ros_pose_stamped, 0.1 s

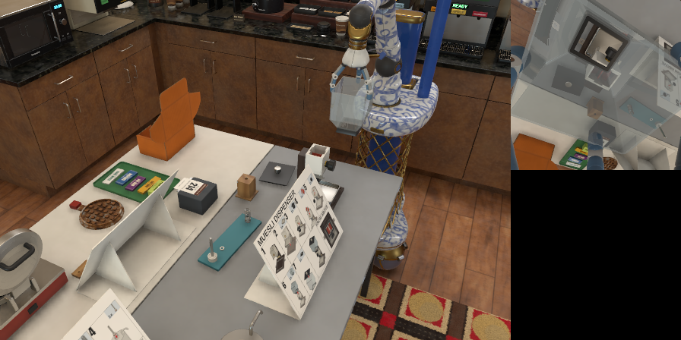R 507 -7 1222, -1 1 -100, 100 6 0, 132, tips 0 -72 148, 69 40 147, -60 34 148. Base. Camera 1918 429 1924, -69 -41 -59, -50 87 -2
pose: {position: {x: 0.5066, y: -0.0068, z: 1.2219}, orientation: {x: -0.684, y: -0.729, z: -0.001, w: 0.004}}
gripper: {position: 0.1317}
thumb: {thumb_x: 0.0000, thumb_y: -0.0722, thumb_z: 0.1483}
index: {index_x: 0.0694, index_y: 0.0395, index_z: 0.1465}
middle: {middle_x: -0.0605, middle_y: 0.0341, middle_z: 0.1479}
base: {forward: 0.0000, left: 0.0000, turn_left: 0.000}

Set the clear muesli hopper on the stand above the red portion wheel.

pose: {position: {x: 0.5278, y: -0.0306, z: 1.2102}, orientation: {x: -0.685, y: -0.729, z: -0.001, w: 0.004}}
gripper: {position: 0.1171}
thumb: {thumb_x: -0.0030, thumb_y: -0.0414, thumb_z: 0.1502}
index: {index_x: 0.0315, index_y: 0.0232, index_z: 0.1516}
middle: {middle_x: -0.0083, middle_y: 0.0044, middle_z: 0.1399}
base: {forward: 0.0000, left: -0.0001, turn_left: 0.000}
